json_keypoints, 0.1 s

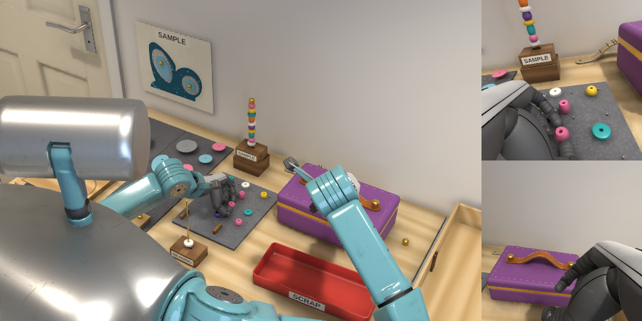R 513 -216 221, 17 47 -87, 94 -34 0, 13, tips 15 27 124, 16 67 126, 6 44 74. L 612 56 5, 16 -48 -86, -95 -33 0, 11, tips 17 -28 106, 18 -65 108, 6 -43 74. Base. Camera -341 -551 1026, 68 41 -61, 52 -85 0
{"right": {"points": [491.9, -272.8, 324.8, 497.0, -210.7, 220.9, 528.2, -222.0, 221.0], "thumb": [15.2, 27.2, 124.3], "index": [15.5, 67.0, 125.6], "middle": [6.3, 43.7, 73.9]}, "left": {"points": [592.2, 113.6, 109.0, 597.3, 51.2, 5.5, 626.5, 61.3, 5.5], "thumb": [17.4, -28.3, 106.1], "index": [17.9, -65.2, 108.1], "middle": [6.2, -43.2, 73.7]}, "base": [0.0, 0.0, 0.000]}

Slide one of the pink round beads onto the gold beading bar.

{"right": {"points": [491.7, -272.9, 324.8, 496.9, -210.7, 221.0, 528.1, -222.1, 221.1], "thumb": [15.4, 27.0, 124.3], "index": [15.4, 67.0, 125.6], "middle": [6.2, 43.8, 74.1]}, "left": {"points": [592.2, 113.9, 106.4, 597.8, 51.7, 2.8, 626.3, 61.5, 2.8], "thumb": [17.5, -29.8, 106.2], "index": [18.0, -63.5, 108.1], "middle": [6.2, -43.2, 73.8]}}
